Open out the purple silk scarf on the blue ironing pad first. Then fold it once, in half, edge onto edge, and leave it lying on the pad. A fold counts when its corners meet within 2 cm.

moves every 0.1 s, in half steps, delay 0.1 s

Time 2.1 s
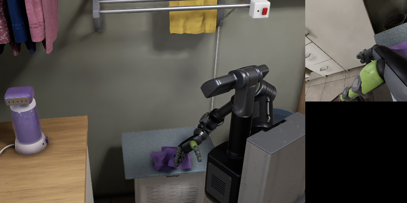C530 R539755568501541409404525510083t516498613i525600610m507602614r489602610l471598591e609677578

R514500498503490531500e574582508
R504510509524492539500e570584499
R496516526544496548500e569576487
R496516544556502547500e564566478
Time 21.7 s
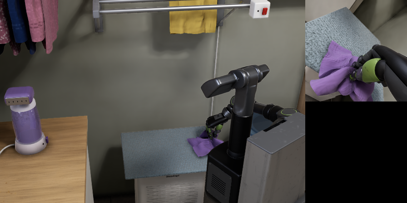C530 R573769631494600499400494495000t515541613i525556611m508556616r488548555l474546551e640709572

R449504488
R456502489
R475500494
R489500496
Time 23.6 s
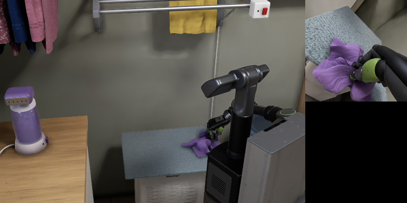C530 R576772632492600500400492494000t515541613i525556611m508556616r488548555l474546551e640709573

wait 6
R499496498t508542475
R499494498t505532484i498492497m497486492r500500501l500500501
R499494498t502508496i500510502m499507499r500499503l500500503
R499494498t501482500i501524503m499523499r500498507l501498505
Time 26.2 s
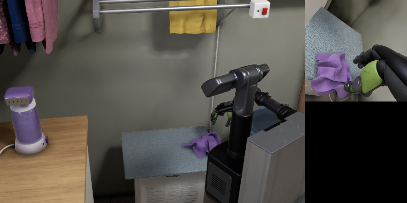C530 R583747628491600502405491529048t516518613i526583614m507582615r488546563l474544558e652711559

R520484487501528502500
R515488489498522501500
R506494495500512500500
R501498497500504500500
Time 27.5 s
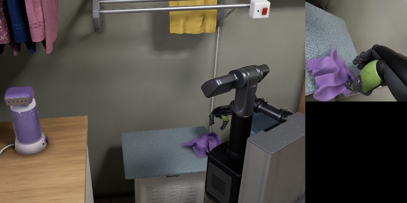C530 R577749626493600505424491564037t516525613i526579614m507578614r488546563l474544558e655712553

R429528499499538498500i500501500r500500501l500500501
R429528499499538498500
R433528497499538498500
R436532498497538499500
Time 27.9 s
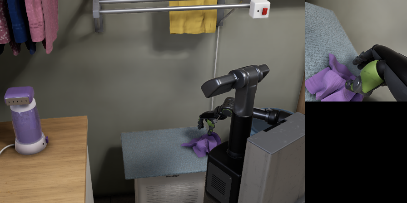C530 R563755626496600505443493582041t516522613i525579614m507579614r488546564l474544558e649710563

R446546498499532498500
R458562499499524498500
R476574500
R491576500
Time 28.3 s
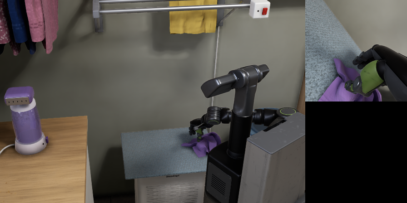C530 R553765625498600505460495592042t516521613i525579614m507579614r488546564l474544558e639709574

R500564500
R501546497
R499524498
Rt500504500i500501500m500498500
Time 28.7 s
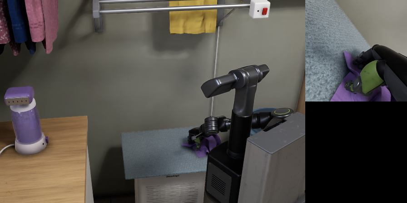C530 R552777625498600505460495592042t516521613i525579614m507579614r488546564l474544558e636710576

Rt501511498i500498500m500495499r500500498l500500498
Rt501516497i500495500m499492499
Rt501511498r500500498
Rt500503500i500498500m500497500r500500498l501500498
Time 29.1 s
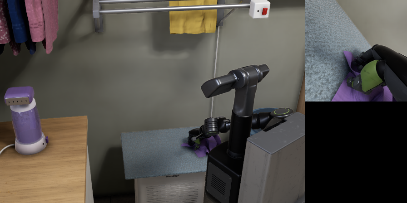C530 R552778625498600505460495592030t517530612i525577614m507575613r488547562l474544557e636710576

Rt500498501r500500498
Rt499496501r500500498l500500498
Rt500506498i500495500m500496499r500500498
Rt502520492i499488499m499489497r500500498
Rt505532484i499482497m499484494r500500498l500500499
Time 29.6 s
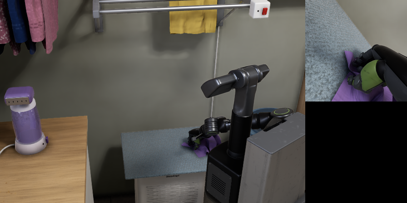C530 R552778625498600505460495592019t517536611i525573614m507570613r488547559l474544554e636710576

Rt504527486i499483497m499485495r500500498l500500498
R499494498500502500500t503518490i499485496m500489496r500500498
R496484495t503518490i498485496m500488496
R489466494500502500500t503519489i498484495m500486495r500501498l500501499
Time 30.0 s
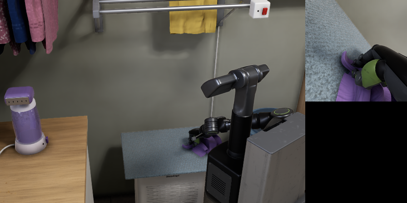C530 R552777625498600505461495592000t518550606i526565613m506563612r488547557l474544552e636710576

R480452494500504500500t504520488i498483495m499485494
R464446494500506500500i498482495m499484493
R448452493500508500500t504521487m498483492l500501499
R435460492500508500500i498480494
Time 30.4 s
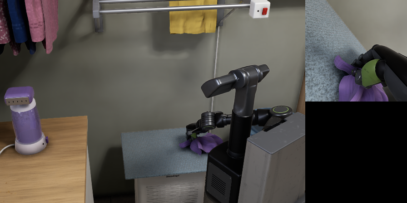C530 R547768624498600505464495593000t519550607i525566613m509562613r488547555l474545551e634709577

R431464492500510500500t503522486m495483492e438492532
R438468493500508500500t503523486e442496526
R451476494502506499500m495482491
R465482496
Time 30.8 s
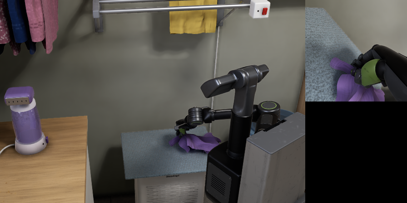C530 R534761623498600505470495595000t520550608i526566613m510563614r488548555l474546551e622707583

R483492497500502500500
Rt503523485m498481490
hold
hold
hold
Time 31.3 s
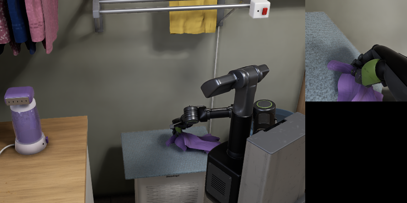C530 R531760623499600505471495596000t519550608i526566613m506563614r488548555l474546551e618706585

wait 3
R476488495
R451478489
R433470486
R432470485
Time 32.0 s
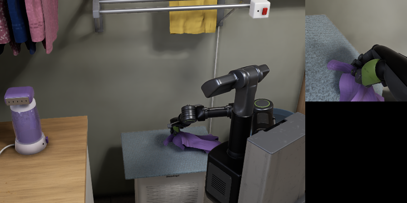C530 R527758622498600505471495596000t519550608i526566613m506563614r488548555l474546551e614705586

R430468485503500501500
R432468485
R432468485e436492500
R432470485e433496497
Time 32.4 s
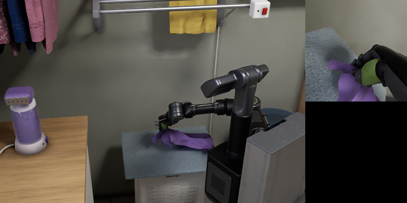C530 R513752619498600505471494596000t519550608i526566613m506563614r488548555l474546551e601702587

R440474488
R451476489
R473484493
R489494494
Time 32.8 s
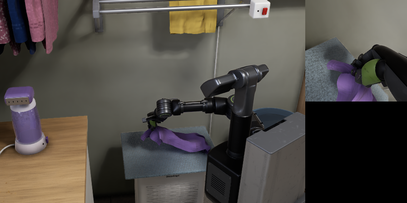C530 R502748617499600505471494596000t519550608i526566613m506563614r488548555l474546551e589701586

hold
hold
hold
hold
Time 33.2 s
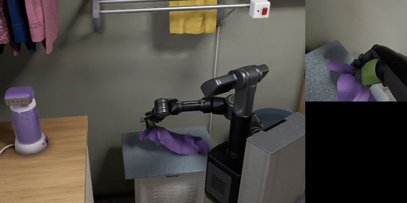C530 R499747617498600506471494595000t519550608i526566613m506563614r488548555l474546551e588700586

hold
R502498499
hold
hold
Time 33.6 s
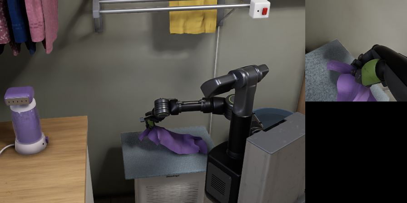C530 R499747617498600506471494595000t519550608i526566613m506563614r488548555l474546551e588700586

hold
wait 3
R479514496
R458532495503502501500
R444546492504504500500
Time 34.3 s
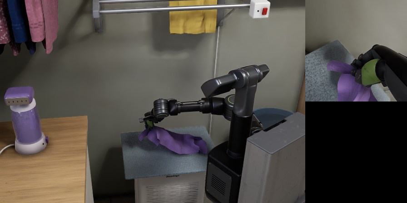C530 R497748617498600506471494596000t519550608i526566613m505563614r488548555l474546551e587701586

R442546493507504501500
R447546493
R454546495505502502500e450534481
R465544496505502502500e464532483
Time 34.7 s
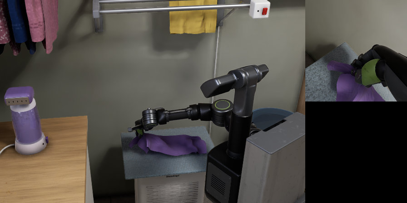C530 R486758616498600509473491596000t519550608i526566613m505563614r488548555l474546551e574704582

R474542496
R479542496505500502500
R481540497
R483542497503500503500
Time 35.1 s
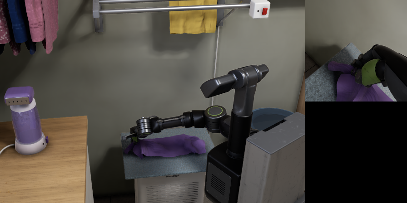C530 R480768615497599512474488596000t519550608i526566613m505563614r488548555l474546551e567710579

R487536499503500503500
R492524497
hold
hold
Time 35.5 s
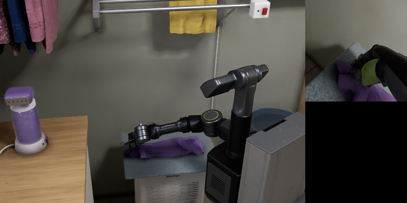C530 R478774615496599513474486596000t519550608i526566613m505563614r488548555l474546551e564713577

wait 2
R499496498t503519488i497483495m500484492l500500501
R499494498t500501499i498496499m501498497r500500501l500500502
R499492498t498477505i499511501m501514500r500499505l500499505
R502492499t497467506i500516500m500520500r500499508l500498506
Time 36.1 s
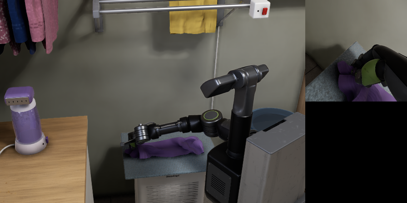C530 R478773615496599513474486596000t519549608i525566613m507564614r488547556l474546552e564713577

R502492499t498468505i501516500m500519501r500499506
R500490500t499483501m500509500r500500504
R499488498t500494500i500505500l500500501
R499482498t500499500
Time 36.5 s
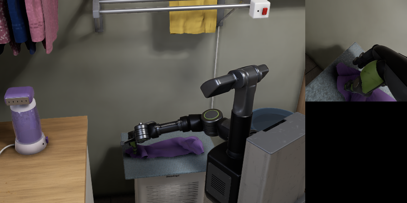C530 R478772615496599513474486596047t516518614i525579614m507582614r488546563l474544557e564713577

R501466497
R502448499e507480506
R502432499e505478506
R503430497
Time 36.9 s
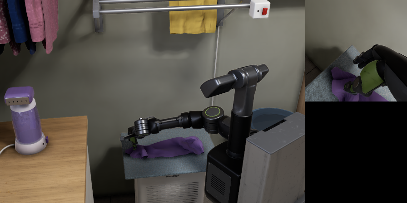C530 R478766615496599513474486596049t516517614i525582614m507582614r488546564l474544558e565710577

R510432484500496500500
R520438467499492498500
R541452444499486498500
R555466423499482498500e568480529
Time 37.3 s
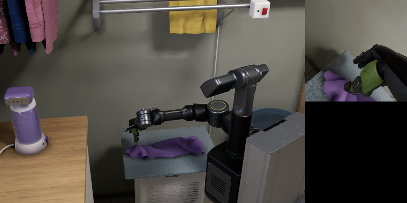C530 R481751611496599513471486595049t516517614i525582614m507582614r488546564l474544558e569704580

R567476411499478498500e576484527
R568478408497476499500e571488521
R567480406497476497500e566486514
R567480406497478497500e560490510
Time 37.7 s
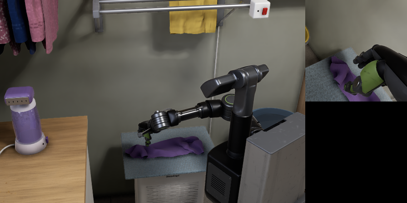C530 R494746594494599512456487589049t516517614i525582614m507582614r488546564l474544558e583700585

R566480409497478497500
R561482416497480497500
R549486430498482496500
R536490449499488498500
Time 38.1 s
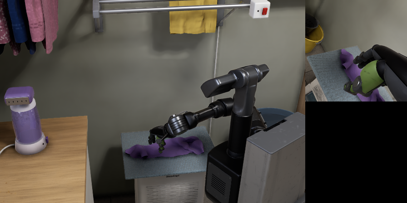C530 R507742576493599510444488582049t516517614i525582614m507582614r488546564l474544558e595697587

R520494471499492498500
hold
hold
hold
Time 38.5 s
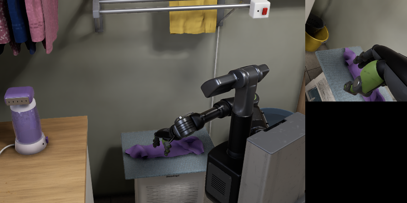C530 R511741571494599509440489579049t516517614i525582614m507582614r488546564l474544558e598696586

hold
hold
R497500497
hold
